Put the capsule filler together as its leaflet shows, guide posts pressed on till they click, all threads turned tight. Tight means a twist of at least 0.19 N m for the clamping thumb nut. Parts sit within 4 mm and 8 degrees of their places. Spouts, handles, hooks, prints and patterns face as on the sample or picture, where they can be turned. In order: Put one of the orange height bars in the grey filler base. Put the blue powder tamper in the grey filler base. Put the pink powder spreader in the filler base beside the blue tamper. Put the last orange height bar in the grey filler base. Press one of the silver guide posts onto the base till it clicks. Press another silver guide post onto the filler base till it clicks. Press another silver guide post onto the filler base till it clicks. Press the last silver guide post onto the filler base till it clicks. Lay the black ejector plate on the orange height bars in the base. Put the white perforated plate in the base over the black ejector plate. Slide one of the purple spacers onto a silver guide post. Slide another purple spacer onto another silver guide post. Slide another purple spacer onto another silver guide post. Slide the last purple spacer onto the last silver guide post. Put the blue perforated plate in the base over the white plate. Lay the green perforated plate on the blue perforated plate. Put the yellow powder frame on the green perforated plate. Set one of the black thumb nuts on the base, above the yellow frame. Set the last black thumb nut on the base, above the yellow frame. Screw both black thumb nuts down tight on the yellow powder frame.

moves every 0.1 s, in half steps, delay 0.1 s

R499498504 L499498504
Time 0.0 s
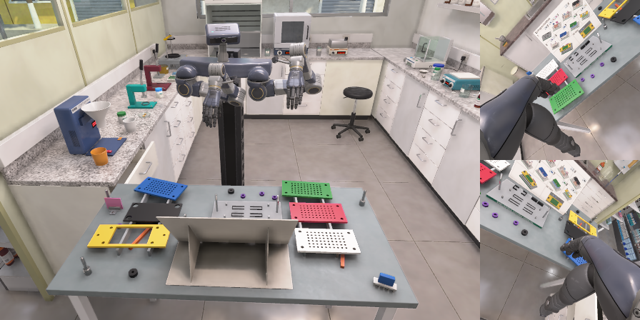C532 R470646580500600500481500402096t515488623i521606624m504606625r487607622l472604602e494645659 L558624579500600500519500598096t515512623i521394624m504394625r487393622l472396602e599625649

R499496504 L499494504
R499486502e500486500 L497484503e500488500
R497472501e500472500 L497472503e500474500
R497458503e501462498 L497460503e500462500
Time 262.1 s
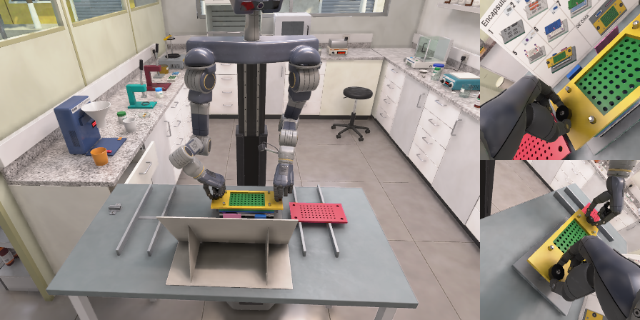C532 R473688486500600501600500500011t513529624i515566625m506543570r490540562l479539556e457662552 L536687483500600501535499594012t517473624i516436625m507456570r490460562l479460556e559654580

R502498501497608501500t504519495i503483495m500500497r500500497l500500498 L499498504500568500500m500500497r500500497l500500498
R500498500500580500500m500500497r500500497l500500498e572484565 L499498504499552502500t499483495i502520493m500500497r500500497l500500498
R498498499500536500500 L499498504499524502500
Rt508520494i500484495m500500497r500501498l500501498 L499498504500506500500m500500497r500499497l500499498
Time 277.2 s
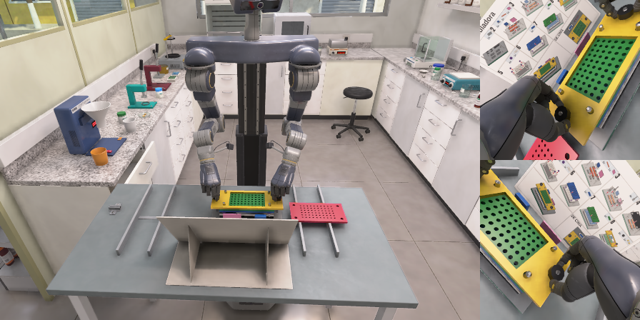C532 R473688486500600501514501401011t513528623i516565625m506543571r490540563l479539557e470652587 L535687483500600500553500585012t514473624i516435625m506455563r490457556l478458551e561656577

R499498502499564502500m500500497r500500497
R497498501499542502500t509517496m500500497r500500497l500500498
R497498501
Rt514518495m500500497r500501497l500501498
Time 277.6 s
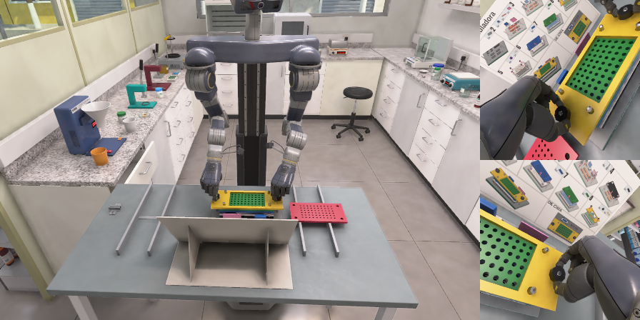C532 R473688486500600500479500402011t507528623i517564625m506544567r491540559l479539554e473651588 L535687483500600500553500585012t515472624i516435625m506455563r490457556l478458551e562656577

hold
R497498503500508500500t515519495i501483494m500501497l500501499
R497498503502536501500
R497498503502560501500t517519495r499501499l500501499
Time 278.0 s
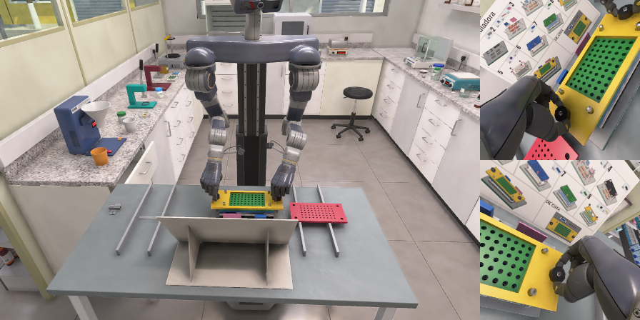C532 R473688486500600500474500403011t507528623i517564625m507544564r491541557l479540552e474651588 L535687483500600500553500585012t514472624i516435625m506455563r490457556l478458551e561656577

R497498503499546502500 Lt500481495i502516495
R501498503498520499500t518519495i502485495r499501499l500501499
hold
hold
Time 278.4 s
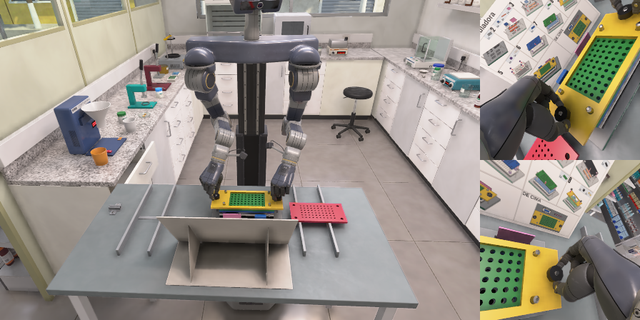C532 R472687487500600500450500414010t509529624i516563625m507544563r490542556l478541551e476651586 L535687483500600500553500585012t514472624i516435625m506455563r490457556l478458551e561656577

L504500500500534500500
L504500500500568500500
L503500497500582500500
L503500499500578500500
